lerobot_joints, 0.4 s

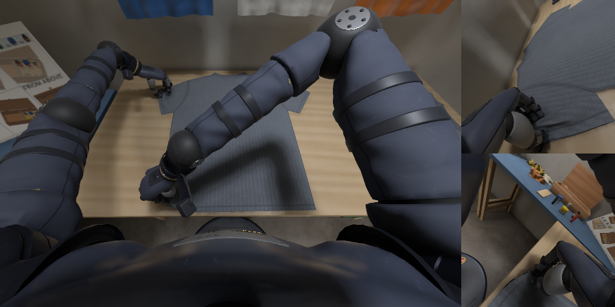R joints 102 -5 -108 117 78 -31 26, 222 178 850, -3 0 -100, -24 97 1, 0, tips 12 38 125, 21 49 125, 4 51 126, -12 47 122, -28 49 109. L joints 74 29 -59 30 97 -73 -68, 707 304 816, 1 -1 -100, -51 86 -1, 19, tips 15 -27 125, 21 -61 126, 4 -61 125, -12 -60 122, -28 -63 109. Torso joints 597. Base. Head 0 60. Camera 116 0 1292, 50 0 -87, 0 -100 0
{"right_j1.pos": 102.5, "right_j2.pos": -4.8, "right_j3.pos": -108.3, "right_j4.pos": 116.9, "right_j5.pos": 78.0, "right_j6.pos": -31.4, "right_j7.pos": 25.9, "right_grip.pos": 0, "right_thumb_x.pos": 12.3, "right_thumb_y.pos": 38.3, "right_thumb_z.pos": 124.7, "right_index_x.pos": 21.0, "right_index_y.pos": 49.4, "right_index_z.pos": 125.3, "right_middle_x.pos": 3.5, "right_middle_y.pos": 51.1, "right_middle_z.pos": 125.9, "right_ring_x.pos": -12.5, "right_ring_y.pos": 46.8, "right_ring_z.pos": 122.0, "right_little_x.pos": -27.6, "right_little_y.pos": 48.8, "right_little_z.pos": 109.0, "left_j1.pos": 73.9, "left_j2.pos": 29.0, "left_j3.pos": -58.7, "left_j4.pos": 29.5, "left_j5.pos": 97.5, "left_j6.pos": -72.7, "left_j7.pos": -68.3, "left_grip.pos": 20, "left_thumb_x.pos": 14.9, "left_thumb_y.pos": -27.2, "left_thumb_z.pos": 124.5, "left_index_x.pos": 20.9, "left_index_y.pos": -60.9, "left_index_z.pos": 125.7, "left_middle_x.pos": 4.0, "left_middle_y.pos": -61.3, "left_middle_z.pos": 125.3, "left_ring_x.pos": -12.3, "left_ring_y.pos": -60.4, "left_ring_z.pos": 121.8, "left_little_x.pos": -27.8, "left_little_y.pos": -62.5, "left_little_z.pos": 109.2, "t1.pos": 597.1, "forward.pos": 0.0, "left.pos": 0.0, "turn_left.pos": 0.0, "pan.pos": 0.0, "tilt.pos": 60.1}

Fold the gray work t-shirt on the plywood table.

{"right_j1.pos": 102.5, "right_j2.pos": -4.8, "right_j3.pos": -108.3, "right_j4.pos": 116.8, "right_j5.pos": 78.4, "right_j6.pos": -31.3, "right_j7.pos": 25.5, "right_grip.pos": 0, "right_thumb_x.pos": 19.3, "right_thumb_y.pos": 72.4, "right_thumb_z.pos": 108.1, "right_index_x.pos": 18.7, "right_index_y.pos": 31.2, "right_index_z.pos": 116.2, "right_middle_x.pos": 4.9, "right_middle_y.pos": 40.9, "right_middle_z.pos": 120.7, "right_ring_x.pos": -12.5, "right_ring_y.pos": 47.5, "right_ring_z.pos": 121.9, "right_little_x.pos": -27.1, "right_little_y.pos": 49.2, "right_little_z.pos": 108.7, "left_j1.pos": 73.9, "left_j2.pos": 28.5, "left_j3.pos": -58.7, "left_j4.pos": 28.4, "left_j5.pos": 97.4, "left_j6.pos": -72.7, "left_j7.pos": -69.0, "left_grip.pos": 4, "left_thumb_x.pos": 14.8, "left_thumb_y.pos": -35.3, "left_thumb_z.pos": 124.7, "left_index_x.pos": 21.0, "left_index_y.pos": -51.7, "left_index_z.pos": 125.6, "left_middle_x.pos": 4.0, "left_middle_y.pos": -53.2, "left_middle_z.pos": 125.3, "left_ring_x.pos": -12.3, "left_ring_y.pos": -51.9, "left_ring_z.pos": 121.9, "left_little_x.pos": -27.9, "left_little_y.pos": -54.4, "left_little_z.pos": 109.2, "t1.pos": 596.9, "forward.pos": 0.0, "left.pos": 0.0, "turn_left.pos": 0.0, "pan.pos": 0.0, "tilt.pos": 60.1}
